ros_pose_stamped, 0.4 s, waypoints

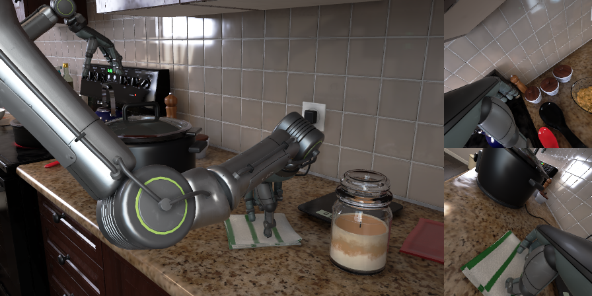R 636 -320 19, 1 0 -100, 38 93 0, 39, tips 17 16 148, 18 94 149, 7 52 88, -12 48 79, -26 47 71. L 688 496 307, 0 0 -100, -100 0 0, 114, tips 18 13 147, 25 -124 148, 5 -124 149, -15 -125 145, -33 -123 122. Camera 37 -846 403, 66 71 -26, 73 -68 0
right_pose: {position: {x: 0.6357, y: -0.3200, z: 0.0194}, orientation: {x: 0.193, y: 0.981, z: 0.000, w: 0.005}}
right_gripper: {position: 0.0387}
right_thumb: {thumb_x: 0.0172, thumb_y: 0.0164, thumb_z: 0.1478}
right_index: {index_x: 0.0179, index_y: 0.0942, index_z: 0.1488}
right_middle: {middle_x: 0.0072, middle_y: 0.0516, middle_z: 0.0884}
right_ring: {ring_x: -0.0122, ring_y: 0.0476, ring_z: 0.0787}
right_little: {little_x: -0.0257, little_y: 0.0467, little_z: 0.0713}
left_pose: {position: {x: 0.6884, y: 0.4959, z: 0.3069}, orientation: {x: 0.707, y: -0.707, z: 0.000, w: 0.001}}
left_gripper: {position: 0.1142}
left_thumb: {thumb_x: 0.0179, thumb_y: 0.0126, thumb_z: 0.1470}
left_index: {index_x: 0.0251, index_y: -0.1241, index_z: 0.1484}
left_middle: {middle_x: 0.0048, middle_y: -0.1245, middle_z: 0.1491}
left_ring: {ring_x: -0.0149, ring_y: -0.1253, ring_z: 0.1447}
left_little: {little_x: -0.0334, little_y: -0.1230, little_z: 0.1224}

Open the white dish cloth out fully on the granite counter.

right_pose: {position: {x: 0.5548, y: -0.3767, z: 0.0186}, orientation: {x: 0.013, y: 1.000, z: -0.001, w: -0.001}}
right_gripper: {position: 0.0396}
right_thumb: {thumb_x: 0.0173, thumb_y: 0.0153, thumb_z: 0.1479}
right_index: {index_x: 0.0179, index_y: 0.0952, index_z: 0.1498}
right_middle: {middle_x: 0.0072, middle_y: 0.0516, middle_z: 0.0883}
right_ring: {ring_x: -0.0123, ring_y: 0.0475, ring_z: 0.0787}
right_little: {little_x: -0.0254, little_y: 0.0463, little_z: 0.0711}
left_pose: {position: {x: 0.6882, y: 0.4961, z: 0.3070}, orientation: {x: 0.707, y: -0.707, z: 0.000, w: 0.001}}
